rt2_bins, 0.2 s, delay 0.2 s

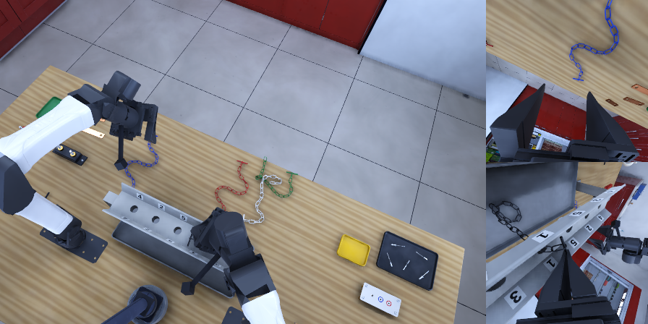R 200 -46 987, 38 71 -59, -21 69 69, 2. L 386 239 932, 40 -8 -91, -21 96 -18, 75. Camera 55 -198 1788, 42 14 -90, 42 -90 6

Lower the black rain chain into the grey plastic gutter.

0 128 125 125 128 128 128 196 128 128 128 128 128 128 0
